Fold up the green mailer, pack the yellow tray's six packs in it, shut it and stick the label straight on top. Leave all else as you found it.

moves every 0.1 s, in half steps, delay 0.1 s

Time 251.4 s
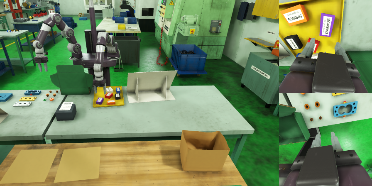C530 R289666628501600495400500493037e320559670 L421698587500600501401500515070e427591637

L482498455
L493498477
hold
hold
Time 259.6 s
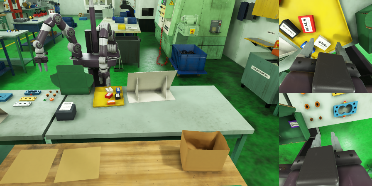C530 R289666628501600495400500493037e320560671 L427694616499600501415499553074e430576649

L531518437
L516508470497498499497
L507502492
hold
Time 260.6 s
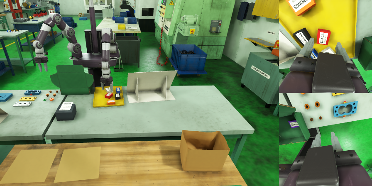C530 R289666628501600495400500493037e320560671 L434698602500600500407500536076e434584642

L519542502500502500500
L516554501
L507552501
L501544502
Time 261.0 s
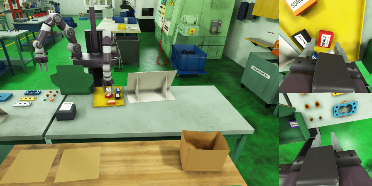C530 R289666628501600495400500493037e320560671 L437705601500600501407500537067e436589638

L499532503497500499480
L501516502
L502508504500500500490
L502506504501500502490
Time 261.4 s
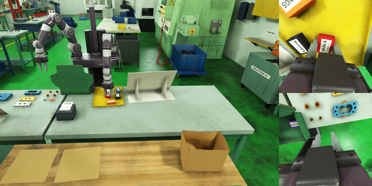C530 R289666628501600495400500493037e320560671 L437712601500600499407501537050e436594636

L502502504500500500490
L502478504
L496448509
L475424530
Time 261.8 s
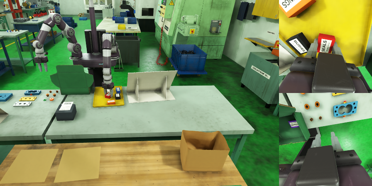C530 R289666628501600495400500493037e320560670 L437711601500600500407501537048e436593636

L450422561501504502500
L427438581503520501500
L416456591503534501500
L413466595503542501500
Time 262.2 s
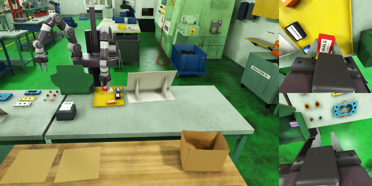C530 R289666628501600495400500493037e320560671 L427696611500600499409501542048e430579647

L413470595503544501500
L408472588503544501500
L398476578503544501500
L385482553501544502500
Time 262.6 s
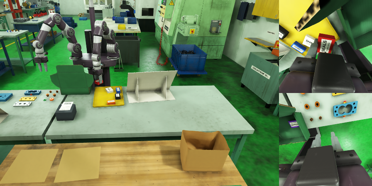C530 R289666628501600495400500493037e320560670 L408690629501600499426501567048e418570659

L377492530502544504500
L370496518502544504500
L368498512502544504500
L367498511502546504500
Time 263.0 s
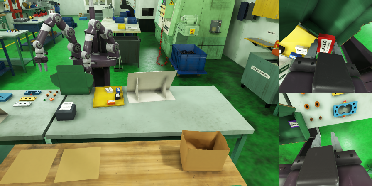C530 R289666628501600495400500493037e320560670 L383688636501600499451501587048e404571665

L369500512501546502500
L369500512501544502500
L371504511500542504500
L386528508500534504500
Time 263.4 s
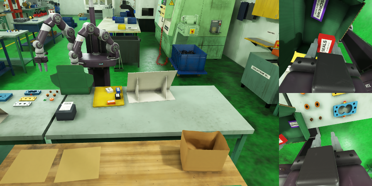C530 R289666628501600495400500493037e320560671 L355688637501600500480500598048e389579667

L408554508499524503500
L447566506499514503500
L482558504
L499534503
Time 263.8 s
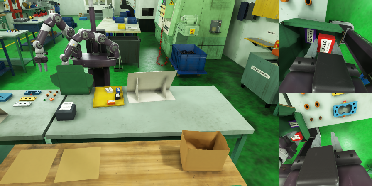C530 R289666628501600495400500493037e320560671 L336697638501600500499500600048e378593667

hold
L501500502
hold
hold
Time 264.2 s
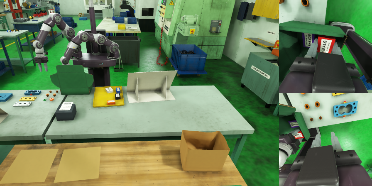C530 R289666628501600495400500493037e320560671 L336702638500600500499500600048e376595666

hold
L503526501
L503554501
L503556501
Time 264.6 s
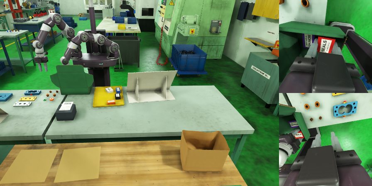C530 R289666628501600495400500493037e320560671 L336704638500600500499500600048e376597666

L500538500500500500514
L501518502500500500509
L504506503
hold
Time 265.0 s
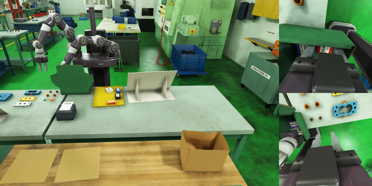C530 R289666628501600495400500493037e320560671 L335713638500600500499500600059e374604664

hold
hold
L501494502
L501470502
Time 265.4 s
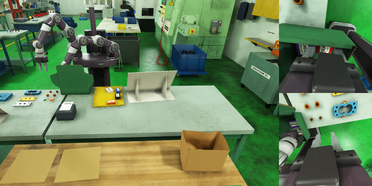C530 R289666628501600495400500493037e320560671 L336713638500600500499500600057e374604664

L503438501500498500500
L507406501500492500500
L520390499502482499500
L558412496505458497500
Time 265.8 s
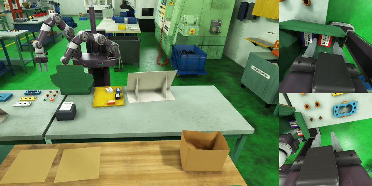C530 R289666628501600495400500493037e320560671 L336699638500600500496500600057e377595666

L598446491508432494503
L623476488510418493500
L630490487510416493505
L632498488510416493500
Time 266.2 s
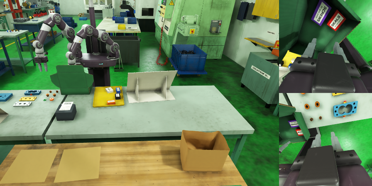C530 R289666628501600495400500493037e320560671 L356689636501600506450495586066e389581665

L631498488509416491506
L631498488509414491500
L632500488510414493506
Re500502500 L631504486510416493500e573484463
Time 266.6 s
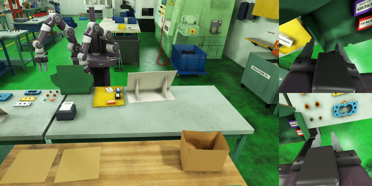C530 R289666628501600495400500493037e320560671 L383689634499599513409494542078e403575660

L631508484509416491503
L630516482509416491500
L629524480510418493500
L628528479508432494500
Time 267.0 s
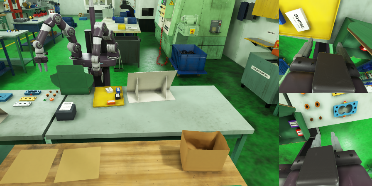C530 R289666628501600495400500493037e320560671 L410691630493598517402496483081e420573653

L624528480505448493500
L600522486502470495500
L570514492
L538506496
